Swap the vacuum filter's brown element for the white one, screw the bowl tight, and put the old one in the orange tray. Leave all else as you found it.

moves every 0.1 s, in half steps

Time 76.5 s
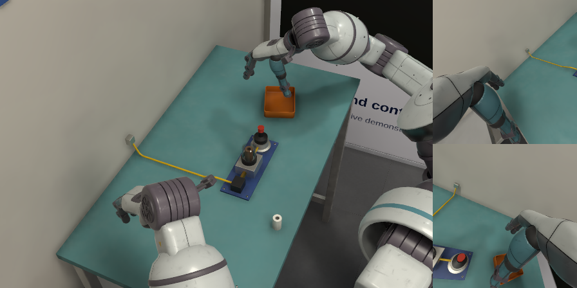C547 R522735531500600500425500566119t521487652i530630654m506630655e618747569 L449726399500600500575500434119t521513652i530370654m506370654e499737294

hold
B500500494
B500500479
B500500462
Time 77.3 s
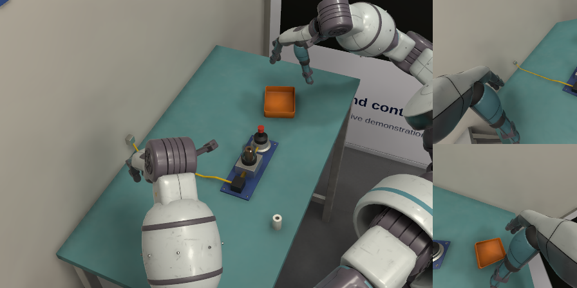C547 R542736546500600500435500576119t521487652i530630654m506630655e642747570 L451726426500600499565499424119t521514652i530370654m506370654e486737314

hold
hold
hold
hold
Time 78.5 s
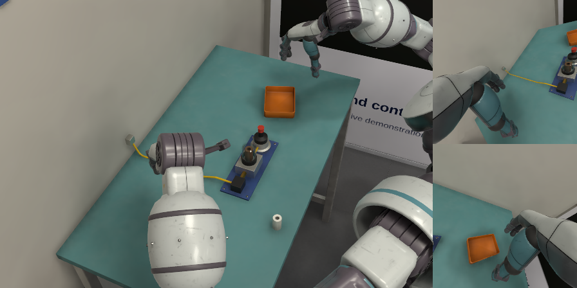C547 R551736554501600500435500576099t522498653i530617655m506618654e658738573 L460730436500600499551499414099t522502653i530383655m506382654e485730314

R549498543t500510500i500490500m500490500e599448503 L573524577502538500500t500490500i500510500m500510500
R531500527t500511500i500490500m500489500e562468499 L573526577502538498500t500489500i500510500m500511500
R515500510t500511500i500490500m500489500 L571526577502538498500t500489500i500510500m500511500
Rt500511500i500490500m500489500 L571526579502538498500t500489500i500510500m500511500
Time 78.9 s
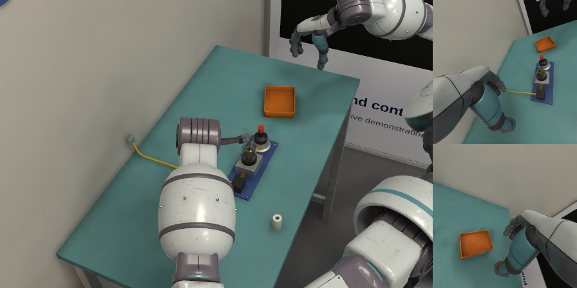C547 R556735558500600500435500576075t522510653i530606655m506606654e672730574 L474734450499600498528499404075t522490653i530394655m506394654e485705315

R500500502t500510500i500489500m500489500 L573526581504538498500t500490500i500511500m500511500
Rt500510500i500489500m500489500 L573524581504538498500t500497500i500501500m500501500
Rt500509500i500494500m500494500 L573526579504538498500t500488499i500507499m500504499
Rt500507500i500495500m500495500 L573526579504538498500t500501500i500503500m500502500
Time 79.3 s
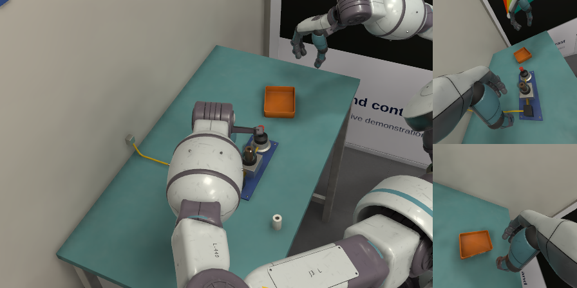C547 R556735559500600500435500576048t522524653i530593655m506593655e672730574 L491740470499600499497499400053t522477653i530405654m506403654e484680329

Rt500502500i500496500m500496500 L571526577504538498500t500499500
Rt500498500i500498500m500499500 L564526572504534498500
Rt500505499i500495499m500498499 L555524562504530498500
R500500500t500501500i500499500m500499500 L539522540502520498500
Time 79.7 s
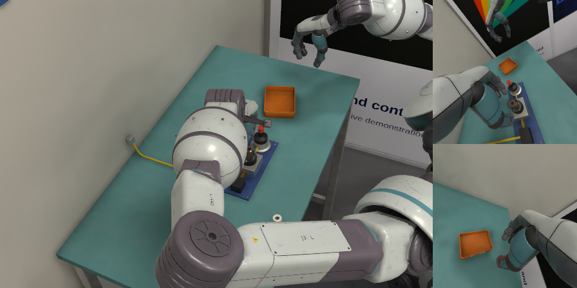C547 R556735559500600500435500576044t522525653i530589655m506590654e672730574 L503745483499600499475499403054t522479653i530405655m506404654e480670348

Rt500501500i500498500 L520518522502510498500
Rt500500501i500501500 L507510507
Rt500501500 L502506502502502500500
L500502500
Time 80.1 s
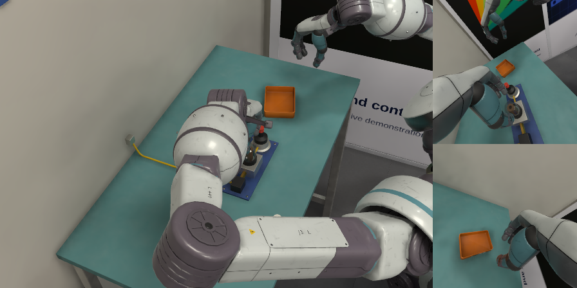C547 R556735559500600500435500576041t522527653i530588655m506589654e672730574 L506748486500600500470500405054t522479653i530405655m506404654e479669352

hold
hold
hold
L500504500500506500500t500499500i500501500m500501500
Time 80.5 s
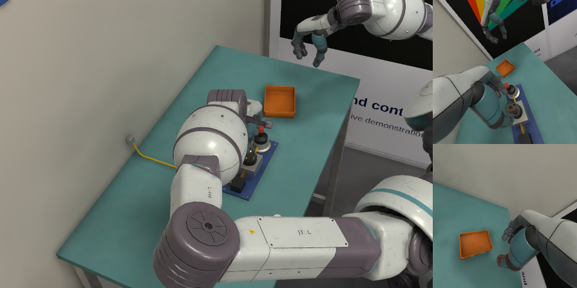C547 R556735559500600500435500576040t522528653i530588655m506589654e672731574 L506748486500600500470500405054t522479653i530405655m506404654e479669352

L498512500500512500500t500498500i500503500
L498524502500522500500t500494499i500505499m500502499
L496532502500530500500t499500500i500499500m500501500
L496542500500534498500t500501500
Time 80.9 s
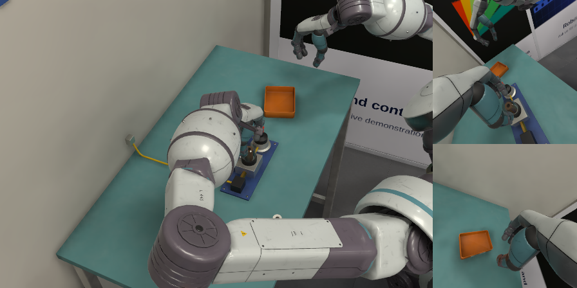C547 R556735559500600500435500576040t522528653i530588655m506589654e672731574 L505753486500600500453500412049t521477653i530407655m506406654e476675355

L498544500500532498500
L500536500500524500500
L500524502500518500500t500499500i500503500m500502500
L500512500500526500500t500498500m500501500
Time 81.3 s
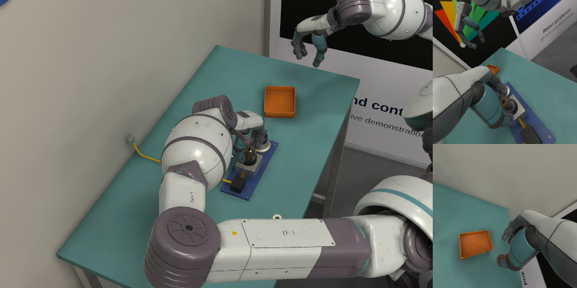C547 R556735559500600500435500576040t522528653i530588655m506589654e672730574 L505760486500600500438500422050t521477653i530407655m506407654e472681359

L500504500500542500500t501491499i500507499m500503499
L498500500500562500500t500498500i500501500m500502500
L496500500500578500500t500496500i500503500m500502500
L498500502498586500500t499503501i500498500m500500501
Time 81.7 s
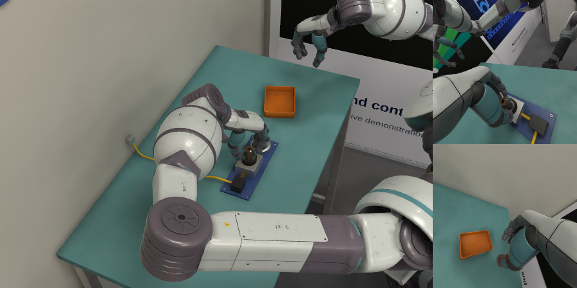C547 R556735559500600500435500576040t522528653i530588655m506589654e672730574 L505760486500600501408500460042t522472653i530411655m506409654e468686368

L498502502498588500500
L498500502498588500500i500498500
L498500502498588500500t500498500i500502500m500502500
L498500502496588502500t500494500i500505500m500506500
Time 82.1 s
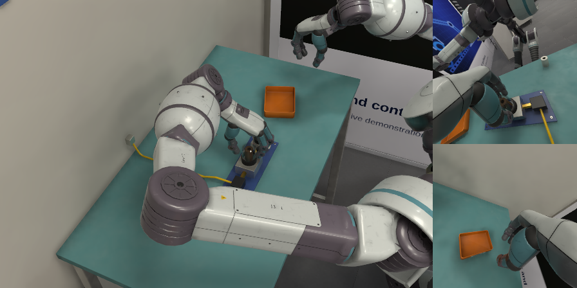C547 R556735559500600500435500576040t522528653i530588655m506589654e672730574 L505760486501600502401500516045t521474653i530410655m506409655e467687386

L500502502496586502500i500505500
L500500502496576502500t500495500i500505500m500506500
L498500500496560502500t500496500i500499500m500500499
L498500500498534502500t500494499i500504499m500502499
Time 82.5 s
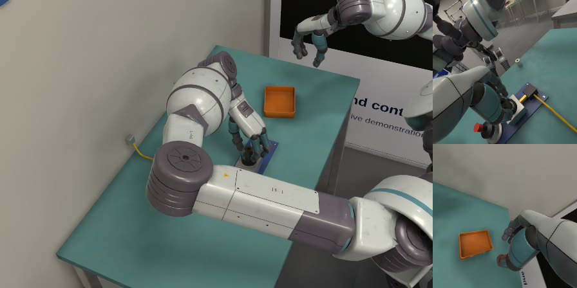C547 R557735559500600500435500576040t522528653i530588655m506589654e672730574 L505760486501600500427500568035t522468654i530412655m506414655e468686401

L498500500t501484496i500512497m500506498
Lt502476492i500518495m500510497
Lt501480494i500514497m501508498
Lt501477493i499516496m501509497
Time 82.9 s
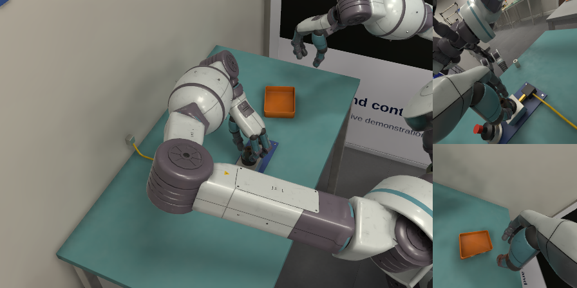C547 R556735559500600500435500576040t522528653i530588655m506589654e672731574 L505760486501600500428500569031t522466653i530415654m506415654e468685403

Lt502475492i499517495m501510497
L500500500500498502500t502473491i499518495
L500500500500482502500
L500498498500464500500
L500498498500454500500
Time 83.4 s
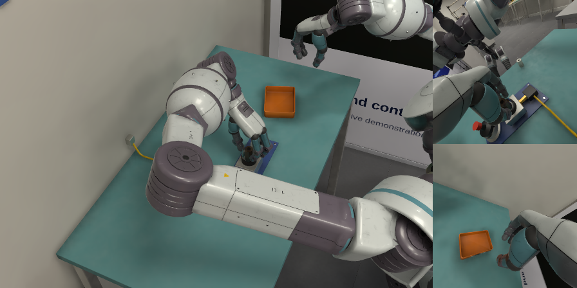C547 R556735559500600500435500576040t522528653i530588655m506589654e672731574 L504760486500600500420500560031t519466653i530416654m506415654e468685400

L502498500502452500500
L502498502502452500500t508473491m500511496
L502498502502446500500
L502498502500426500500
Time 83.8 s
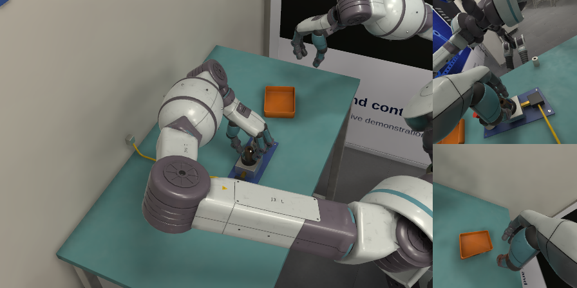C547 R556735559500600500435500576040t522528653i530588655m506589654e672731574 L505760486500600500404500527031t520466653i530416654m506415654e467686391

L502498502502404500500
L502498500502392500500
L502498500502392500500
L502498502504402500500
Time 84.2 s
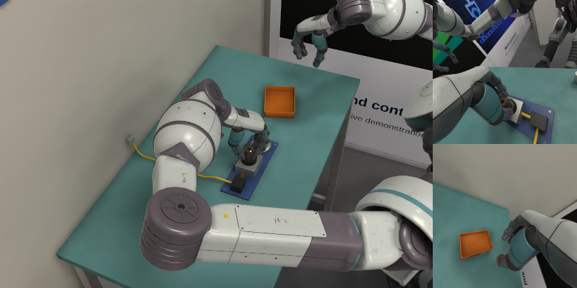C547 R556735558500600500435500576040t522528653i530588655m506589654e672731574 L505760486500600498411499454030t524466653i530415654m505416654e468685370

L502498502504410500500
L502498502504420500500
L502498504502432500500
L502498504502438500500t500472491m501508498
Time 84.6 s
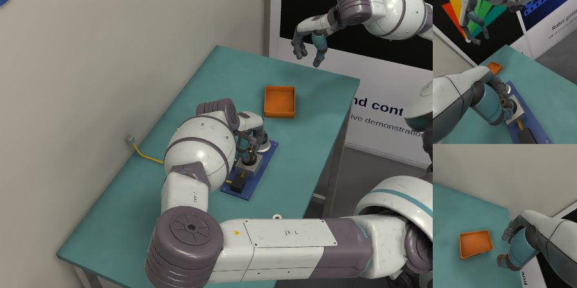C547 R556735558500600500435500576040t522528653i530588655m506589654e672731574 L506760486501600500452500412030t524467653i530416654m505417654e474678357

L500498504500442502500
L500500504500446502500
L500500504500450502500e549406521
L500500504500454502500
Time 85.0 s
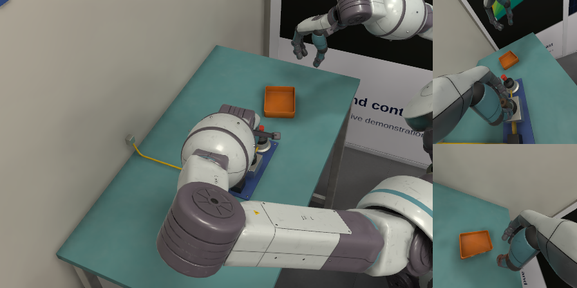C547 R557735558500600500435500576040t522528653i530588655m506589654e672730574 L506760486501600500491500400030t522467653i530416654m506417654e482660358

L498500502498456500500e539432528
L500500502498454500500e512478517
L500502502498446502500e481524508
L498500504498438502500e463548514
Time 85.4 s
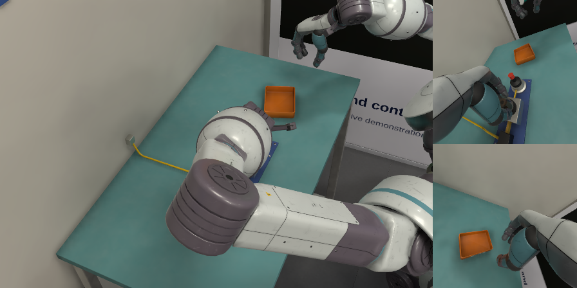C547 R557735559500600500435500576040t522528653i530588655m506589654e672730574 L506760486501600500526500404030t521467653i530416654m506416654e485655361

L496500504500432502500e461550530
L496502504498420502500e460546557
L496500504498406502500e470526594
L494500505496396502500e497482625
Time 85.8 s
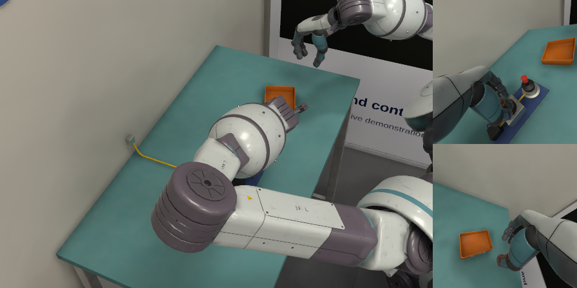C547 R557735558500600500435500576040t522528653i530588655m506589654e672730574 L506760487501600501575500434031t521467653i530416654m506416654e478664372

L494502505496392502500
L494500505496392502500e531452641
L492500503496394502500e514492625
L492500501494406501500t501485497i500508498m500504499e497524599
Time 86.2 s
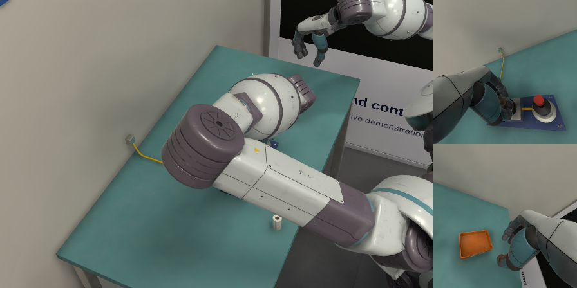C547 R557735559500600500435500576040t522528653i530588655m506589654e672730574 L506760488501600502600499507031t521468653i530417654m506416654e481657398

L494500501494424501500t501500500i500499500m500501500e488538572
L496500500496450500500t501500500m500499500
L498500500496478500500
Lt502499500i500498500m500499500
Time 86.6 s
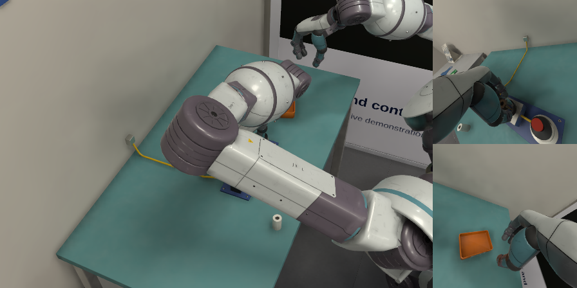C547 R556735559500600500435500576040t522528653i530588655m506589654e672730574 L505760488500600502590499544035t520471653i530416654m505415654e480662407

Lm500499500
Lt502503499i500495500m500495499
Lt501505499i500494500m500494500
Lt501505499i500496500
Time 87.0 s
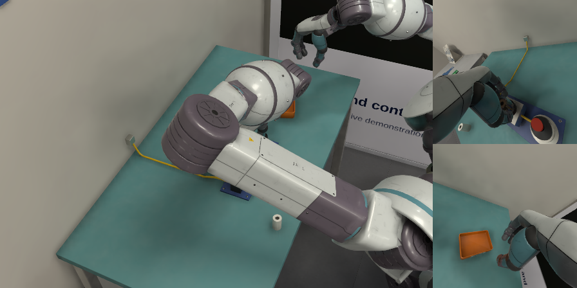C547 R556735559500600500435500576040t522528653i530588655m506589654e672730574 L505760488500600500590500544042t522474653i530411654m505411654e480662408

L502500500500506500500t500502500
L502500500500524500500i500499500e492508483
L502502498500550500500t500499501
L502502498500580500500
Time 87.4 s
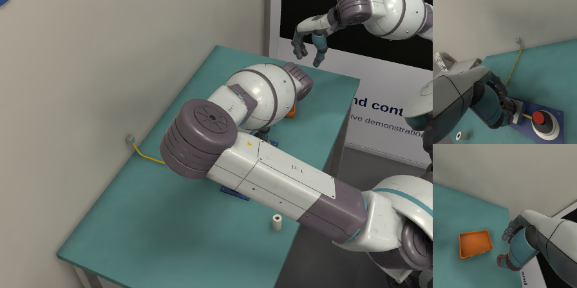C547 R557735559500600500435500576040t522528653i530588655m506589654e672731574 L505760488500600500596500527047t522476653i530409654m505409654e479663404

L502500498502598500500e473528396
L504500496502606500500
L502500496502606500500
L502498496502604498500e475570360
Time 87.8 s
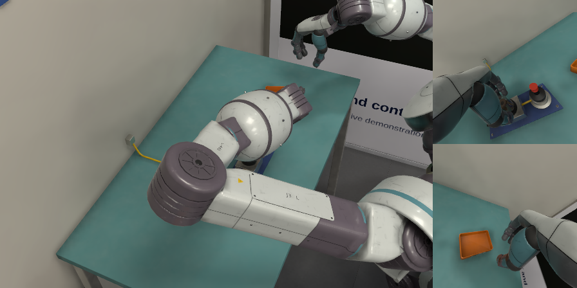C547 R556735559500600500435500576040t522528653i530588655m506589654e672731574 L505760487499600499589500454046t522475653i530409654m505409654e474670381

L502498498504598498500e486566369
L500500498504588498500
L500500498504580498500
L498498498504576498500
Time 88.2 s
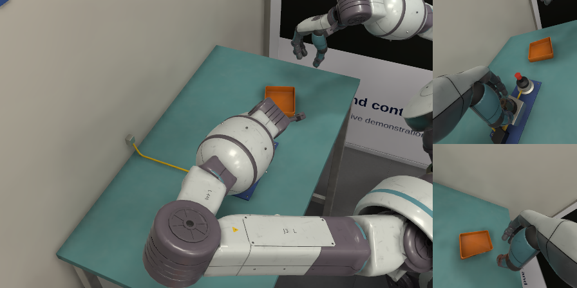C547 R556735558500600500435500576040t522528653i530588655m506589654e672731574 L506760487499600499548499412046t522475653i530409654m505409654e472681359

L498500498504568498500
L498500500502562496500
L498500500500562496500
L498498500502562498500
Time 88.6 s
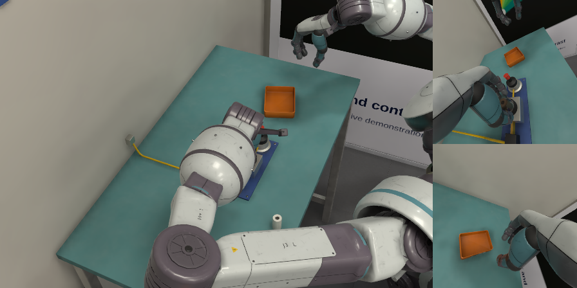C547 R556735559500600500435500576040t522528653i530588655m506589654e672731574 L506760486499600499500499400046t522475653i530409654m505409654e472686353

L498500500502560498500
L498500500500560498500
L498500500500564498500
L498500500500570498500
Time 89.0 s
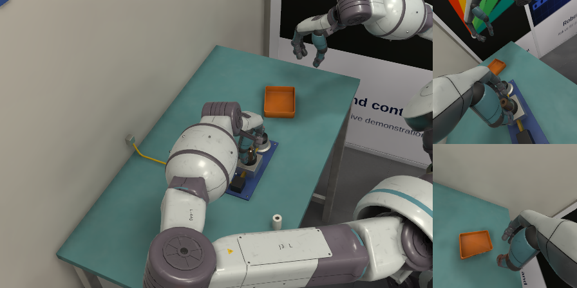C547 R556735559500600500435500576040t522528653i530588655m506589654e672730574 L505760486499600500450500413046t522475653i530409654m505409654e469691355

L498502500498574498500
L498502502498582498500
L498502502498592498500
L498500502498600498500e483512604
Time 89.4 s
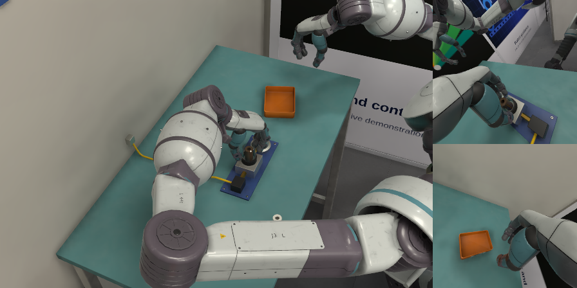C547 R556735559500600500435500576040t522528653i530588655m506589654e672730574 L505761486499600501410500457046t522475653i530409654m505409654e466694368

L498500502498606498500
L498502502498608500500
L500502504496608500500
L500500504496608502500
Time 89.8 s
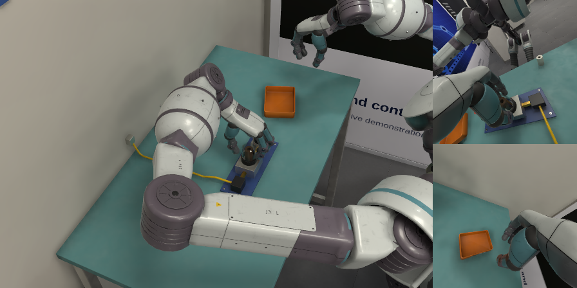C547 R556735559500600500435500576040t522528653i530588655m506589654e672730574 L504761486501600502406500534046t522475653i530409654m505409654e465694391

L500500504496608502500
L500500504496608502500t500497500i500502500m501503500e513494587
L500500504498608502500t500495500i500504500m501505500
L500500502498598504500t500495500m500505500
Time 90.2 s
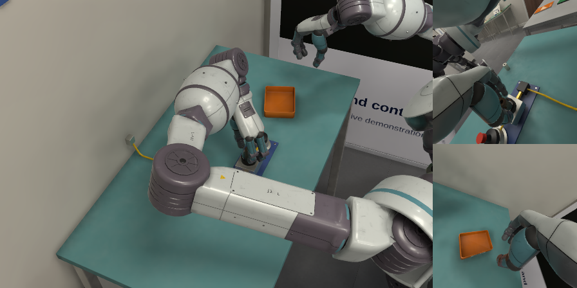C547 R556736559500600500435500576040t522528653i530588655m506589654e672731574 L504761487501600501458499591041t522473653i530411654m506411654e467693408

L502498502498578504500t500495500i500504500m500501500
L502498502498552502500t500496500i500504501e511482523
L500500500498526502500t499496500i500499500m500499500
Lt500492498i500505499m500504499
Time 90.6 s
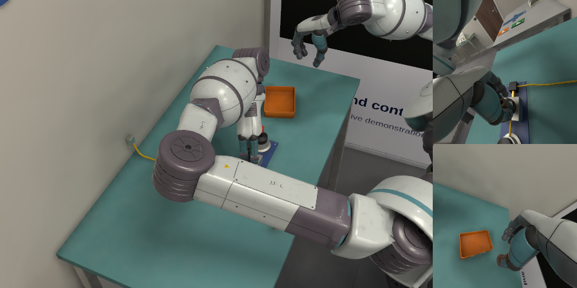C547 R556735559500600500435500576040t522528653i530588655m506589654e672731574 L504761487501600501498499600036t522469654i530413655m506412655e469690414

Lt501481495i499512497m500508498
Lt502471490i499518495m500511497
L500500500500490500500t501478493i500513496m500508497
L502500500500472500500t501480494i500511497
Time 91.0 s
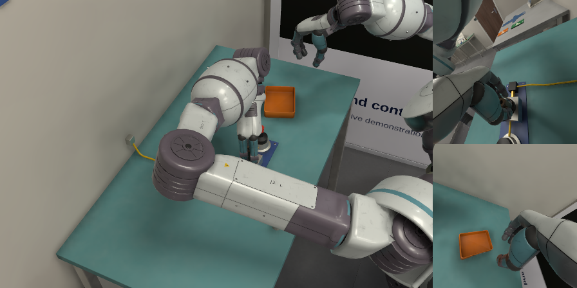C547 R556735559500600500435500576040t522528653i530588655m506589654e672731574 L504761487500600500496500600031t522466653i530416654m505414654e469690414

L502498498500448500500t501479494i499512497
L500498498500420500500t501477493i499513497m501508498
L502498498500400498500t501475492i499515496m501509497e486510449
L502498498500392498500t501473491i499516495m501510497
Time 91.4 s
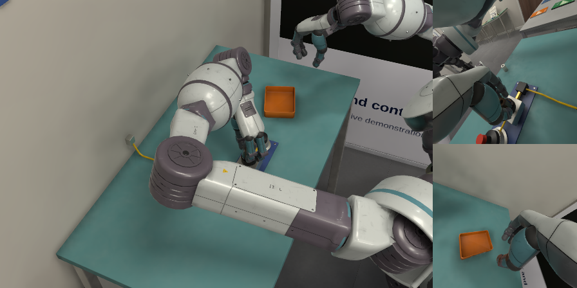C547 R556735559500600500435500576040t522528653i530588655m506589654e672731574 L504761487499600500445500584031t523466653i530415654m506414654e468690407

L502498500502392498500
L504498502502394500500
L504498502502394500500
L502498504504392498500e496512388
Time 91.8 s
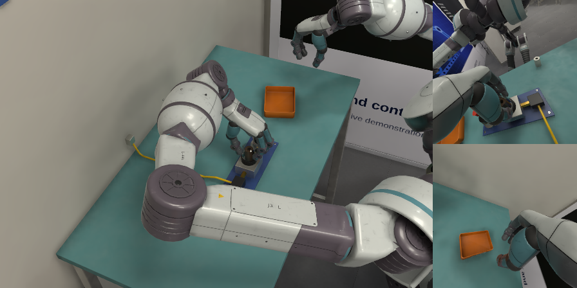C547 R556735558500600500435500576040t522528653i530588655m506589654e672730574 L504761486499600499404499529031t523466653i530415654m506414654e465691388

L502498504504392498500
L500498504504394500500
L501498506504398500500
L501498508504408500500
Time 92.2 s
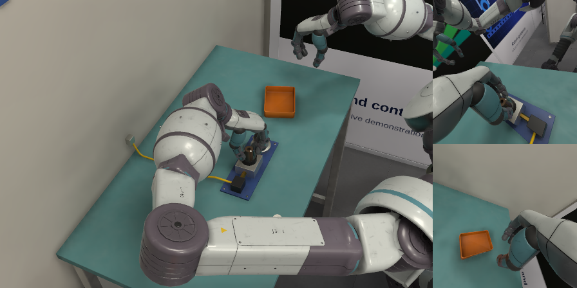C547 R557735558500600500435500576040t522528653i530588655m506589654e672731574 L505761485500600498417499444031t525466653i530415654m506415654e467691366

L499498508504418502500
L499498508504428502500t497473491e518480448
L499498506504436502500e518476462
L497498506502440502500
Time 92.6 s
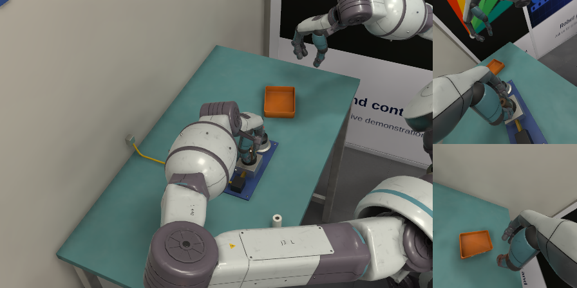C547 R557735558500600500435500576040t522528653i530588655m506589654e672731574 L506761486501600499459499409031t524467653i530416654m506415654e471686355

L497498506502442502500e519460486
L495498507502442502500
L495500507502440504500e513464505
L495500507500440504500e501484510
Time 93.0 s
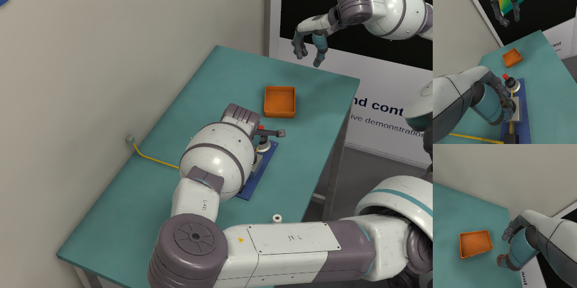C547 R557735558500600500435500576040t522528653i530588655m506589654e672730574 L506761486501600499502499400031t524467653i530416654m506415654e474678354

L494500505500438504500e488514519
L492500505500432504500e479532532
L492500505500426504500e476532553
L492500505500416502500e478516577
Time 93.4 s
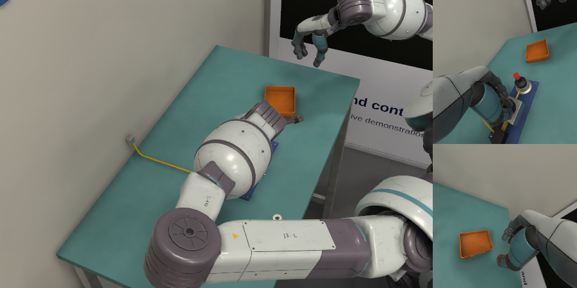C547 R557735559500600500435500576040t522528653i530588655m506589654e672731574 L506761487501600500550499413031t523467653i530416654m506415654e471683360

L492500503498408502500e489480602
L492500503498402504500e503452624
L492500503496396504500e513442635
L492500501496394504500e523448640
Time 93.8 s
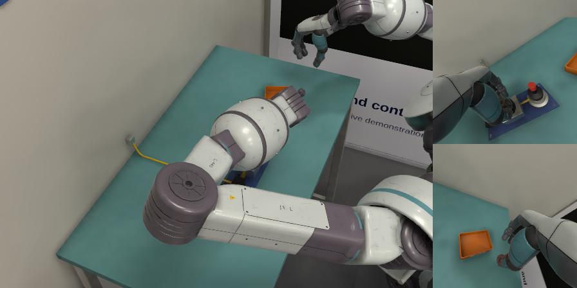C547 R557735559500600500435500576040t522528653i530588655m506589654e672730574 L506760488502600502595498468031t522467653i530417653m506415654e471676384

L492500499494394505500e526458630
L492500497494404503500t499485497i500507499m500504499e524474606
L494500497496424502500t501500500i500499500m500501500e518486576
L496500496496450502500t501500500m500499500
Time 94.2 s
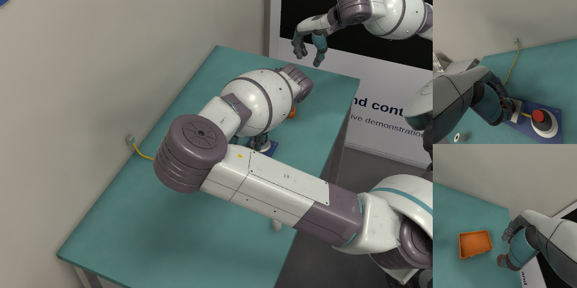C547 R557735559500600500435500576040t522528653i530588655m506589654e672730574 L505760488501600502593498536033t522469653i530417654m506415654e475670404

L498500496t501500500
Li500499500m500498500
Lt500499499i500498500
Lt500502499i500494500m500495500
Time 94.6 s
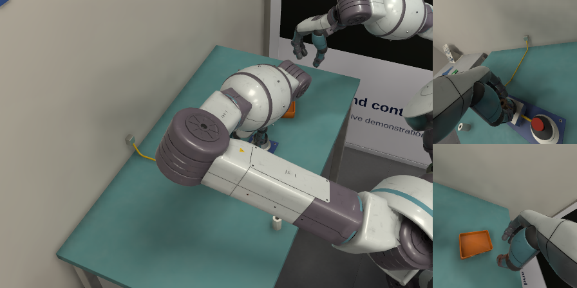C547 R556735559500600500435500576040t522528653i530588655m506589654e672730574 L505760487500600501590499544037t523471654i530415654m506413654e476669407

Lt499505499i500494500
Li500496501
L500500500500512500500t499502500
L502500500500530500500t499500501e494506479
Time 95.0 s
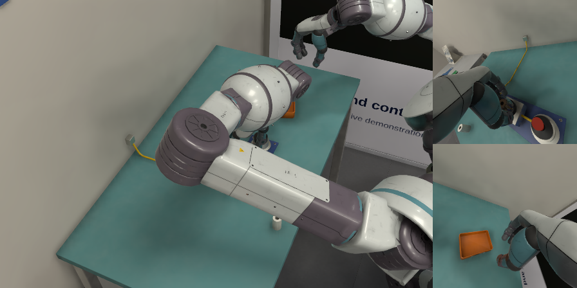C547 R556735559500600500435500576040t522528653i530588655m506589654e672730574 L505760487500600500591500541047t522476652i530409654m506409654e476669407

L502500500500558500500
L502500500500586500500e479518418
L502498498502602500500
L502498496504606500500
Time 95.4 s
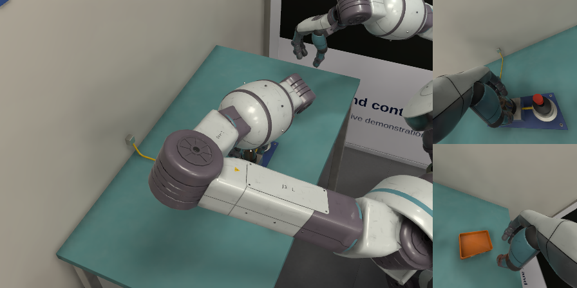C547 R557735559500600500435500576040t522528653i530588655m506589654e672731574 L505761488500600499600500495046t521476653i530409655m506409654e472673392

L502498496504606500500e479558359
L502498498504602500500
L500500498504596498500
L500498498504586498500
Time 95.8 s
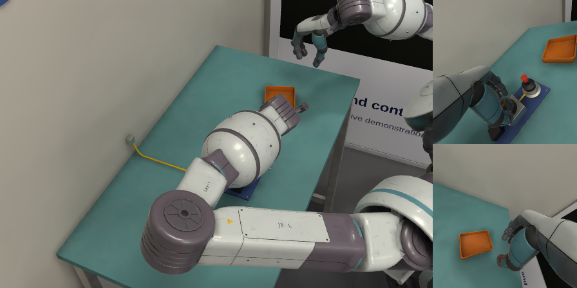C547 R556735559500600500435500576040t522528653i530588655m506589654e672730574 L506761487499600499563499422046t521476653i530409655m506409654e469684366

L498498498504578498500
L498498498504574498500
L498500500502570498500
L498500500502566498500
